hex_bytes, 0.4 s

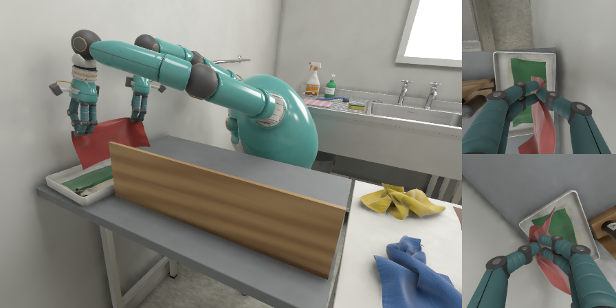R -314 255 893, -22 98 -4, 48 7 -88, 0, tips 0 -6 142, 12 8 144, -12 9 145. L -418 254 729, -22 97 -4, -81 -16 56, 0, tips 0 5 141, 12 -9 145, -12 -8 144. Base. Camera 425, 2 38 92, 100 -5 0

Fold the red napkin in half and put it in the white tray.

7EB7EA8068007FD63CFFF8008008008008008008007F37FC805818801800800800FFF8008008008008008008008008007FD803801
